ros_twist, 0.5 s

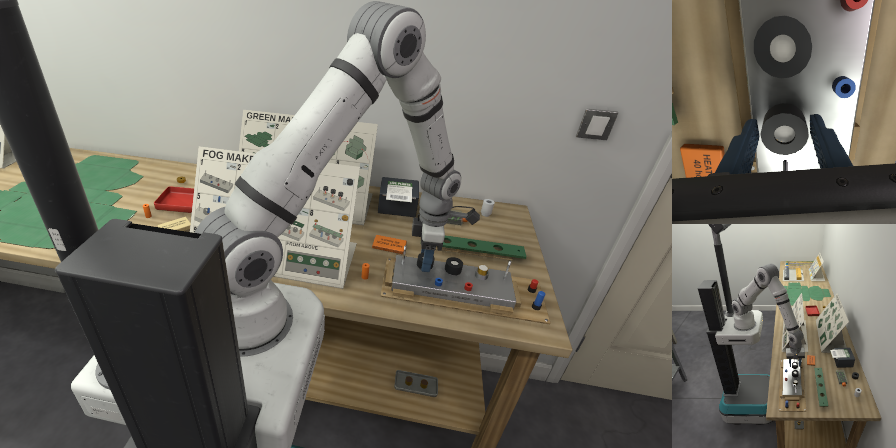R 421 -323 61, 0 0 -100, -100 -7 0, 49. Base. Camera -433 -248 734, 81 15 -57, 20 -98 3

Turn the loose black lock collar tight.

twist: {linear: {x: 0.000, y: 0.000, z: 0.001}, angular: {x: 0.01, y: 0.00, z: 1.98}}
gripper: {position: 0.049}
cmd_vel: {linear: {x: 0.000, y: 0.000}, angular: {z: 0.000}}
